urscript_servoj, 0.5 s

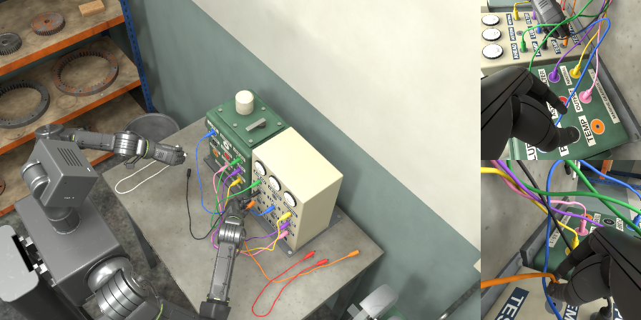R joints 21 27 -38 106 38 -43 -69, 553 -53 79, 81 2 -59, -2 100 0, 0, tips 11 28 105, 14 44 106, 6 37 56, -8 35 50, -18 34 46. L joints 15 61 -27 141 33 -57 -24, 460 197 186, 69 25 -67, -34 94 0, 9, tips 12 -24 104, 13 -55 105, 5 -36 62, -8 -34 56, -18 -33 50. Torso joints 791. Base. Camera 73 -689 1464, 34 47 -81, 80 -60 -1
servoj([0.3736, 0.4712, -0.6568, 1.8527, 0.6547, -0.7487, -1.2005]) # right
rq_move(255) # right
set_thumb([0.011, 0.028, 0.105]) # right
set_index([0.014, 0.044, 0.106]) # right
set_middle([0.006, 0.037, 0.056]) # right
set_ring([-0.008, 0.035, 0.050]) # right
set_little([-0.018, 0.034, 0.046]) # right
servoj([0.2702, 1.0656, -0.4629, 2.4560, 0.5772, -1.0031, -0.4185]) # left
rq_move(225) # left
set_thumb([0.012, -0.024, 0.104]) # left
set_index([0.013, -0.055, 0.105]) # left
set_middle([0.005, -0.036, 0.062]) # left
set_ring([-0.008, -0.034, 0.056]) # left
set_little([-0.018, -0.033, 0.050]) # left
set_torso([0.791])
set_base([0.000, 0.000, 0.0000])

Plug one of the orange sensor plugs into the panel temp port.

servoj([0.3806, 0.4922, -0.6538, 1.8471, 0.6854, -0.7388, -1.2129]) # right
set_thumb([0.013, 0.035, 0.103]) # right
set_index([0.015, 0.038, 0.104]) # right
set_ring([-0.008, 0.035, 0.049]) # right
set_little([-0.017, 0.034, 0.046]) # right
set_index([0.012, -0.055, 0.105]) # left
